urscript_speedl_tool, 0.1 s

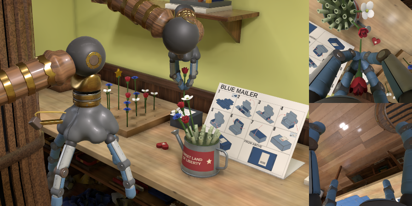R -138 489 855, 0 100 0, 49 0 87, 195, tips 0 -110 179, 109 0 179, 0 109 179, -109 0 179. L 129 510 1639, 4 100 -6, -83 0 -55, 1, tips 0 11 177, 12 0 177, 1 -10 176, -8 -1 177. Camera 816, 1 34 94, 100 -2 0

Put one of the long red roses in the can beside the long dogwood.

speedl(in_tool([0.000, -0.003, 0.001, 0.00, 0.00, 0.00]), a=5) # right
rq_move(0) # right
set_thumb([0.000, 0.000, 0.000]) # right
set_index([0.000, 0.000, 0.000]) # right
set_middle([0.000, 0.000, 0.000]) # right
set_ring([0.000, 0.000, 0.000]) # right
speedl(in_tool([0.199, 0.012, 0.048, -0.09, 0.13, 0.33]), a=5) # left
rq_move(255) # left
set_thumb([0.000, 0.000, 0.000]) # left
set_index([0.000, 0.000, 0.000]) # left
set_middle([0.000, 0.000, 0.000]) # left
set_ring([0.000, 0.000, 0.000]) # left
